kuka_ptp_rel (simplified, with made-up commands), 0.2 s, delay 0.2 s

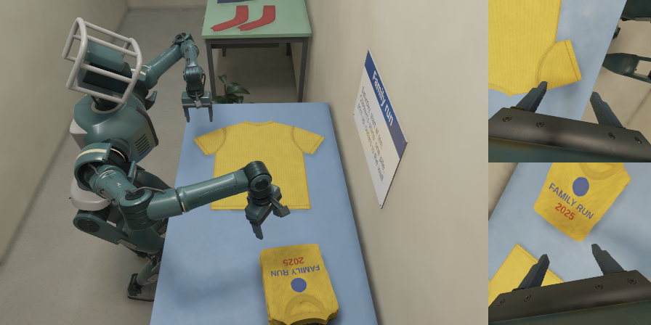R joints 125 49 -121 74 -71 86 -125, 552 -374 971, 15 -2 -99, -58 -81 -7, 81. L joints 101 59 -83 138 106 -96 -10, 295 192 904, 1 0 -100, -100 1 -1, 83. Torso joints 261. Base. Camera 511 -1020 1906, -2 69 -72, 100 1 -3

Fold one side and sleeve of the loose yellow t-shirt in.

R: PTP_REL {A1 0.49, A2 0.65, A3 -0.45, A4 6.42, A5 -0.42, A6 -0.92, A7 10.79}
R: GRIP(67.2)
L: PTP_REL {A1 -0.89, A2 0.41, A3 -0.45, A4 0.33, A5 -1.20, A6 0.67, A7 -0.24}
L: GRIP(68.5)
